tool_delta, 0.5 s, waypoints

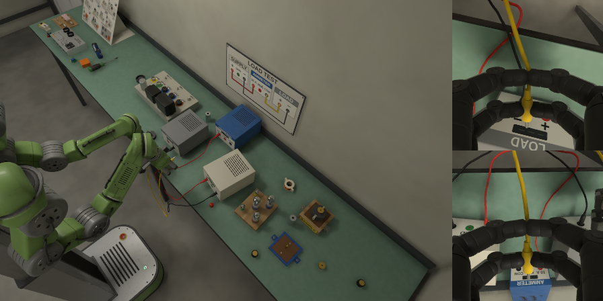R -243 1054 627, 17 96 24, -70 -6 71, 0, tips 18 -6 131, 18 5 130, -18 9 129, -18 -11 129. L -335 1162 757, 25 97 6, -76 16 63, 0, tips 19 5 129, 18 -6 129, -18 -10 129, -18 10 129. Base. Camera 1245, 0 83 56, 100 0 0

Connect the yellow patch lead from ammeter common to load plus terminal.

R511539526498504503501t500524477i500467467m500467471r500533471 L478548532493529515501t500478481i500533469m500532470r500468471 B500500500
